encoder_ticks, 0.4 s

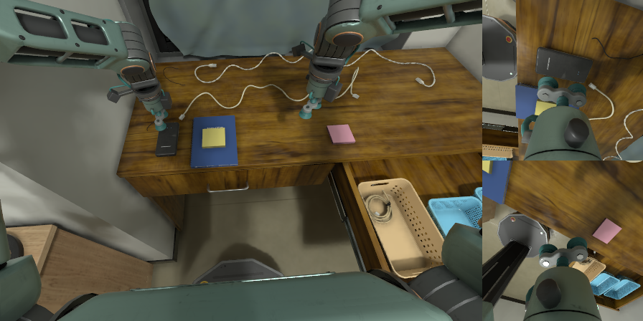R joints 139 20 35 104 47 -37 -59, 524 -228 951, -1 1 -100, 70 -72 -1, 40. L joints 125 12 29 89 37 -35 74, 596 195 870, 1 1 -100, 100 -1 1, 40. Torso joints 586. Camera 115 -18 1373, 53 -3 -85, -8 -100 -1
3633,2280,2442,3235,2584,1629,1377,40,3473,2180,2376,3055,2474,1647,2891,40,586

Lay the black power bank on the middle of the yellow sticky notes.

3632,2280,2441,3234,2584,1629,1377,40,3457,2179,2376,3054,2470,1660,2895,40,586
